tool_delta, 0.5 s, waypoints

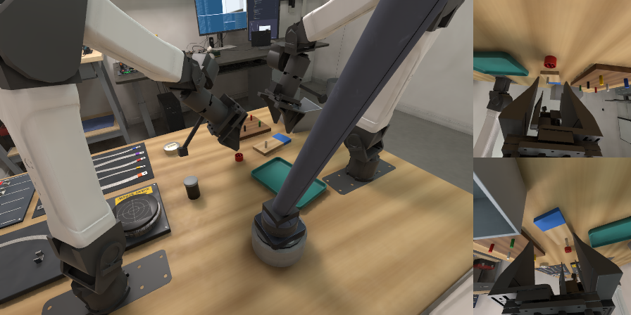R 126 326 613, -40 90 -16, 37 0 -93, 73. L -33 327 520, 61 74 27, -36 -4 93, 46. Camera 385, -4 59 81, 100 6 0

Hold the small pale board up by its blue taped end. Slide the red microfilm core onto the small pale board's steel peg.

R510499519499500500500 L507497516502497499500
